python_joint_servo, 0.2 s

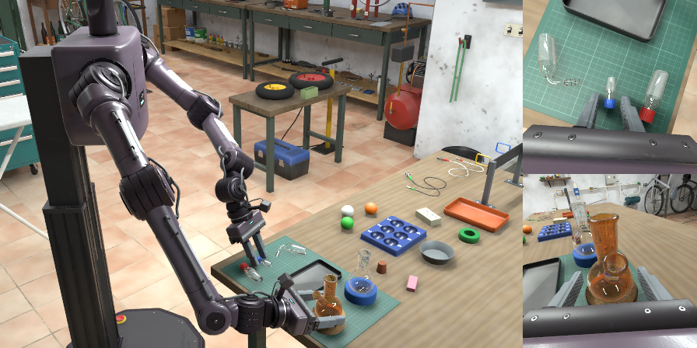R joints 47 55 -120 45 57 13 -73, 585 -473 47, 91 33 -26, 34 -94 0, 82. L joints 50 -10 -86 62 -45 -47 -83, 441 -222 15, 34 -25 -91, -60 -80 0, 32. Torso joints 799. Camera 365 -1367 836, 7 90 -44, 100 -7 0
right.servo_j([0.816, 0.963, -2.103, 0.781, 1.002, 0.230, -1.279])
right.gripper.move(0.082)
left.servo_j([0.877, -0.180, -1.507, 1.078, -0.791, -0.828, -1.456])
left.gripper.move(0.032)
torso.move(0.799)

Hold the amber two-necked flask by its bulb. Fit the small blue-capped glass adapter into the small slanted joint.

right.servo_j([0.816, 0.962, -2.102, 0.778, 1.001, 0.232, -1.277])
right.gripper.move(0.042)
left.servo_j([0.877, -0.180, -1.506, 1.076, -0.793, -0.827, -1.456])
left.gripper.move(0.000)
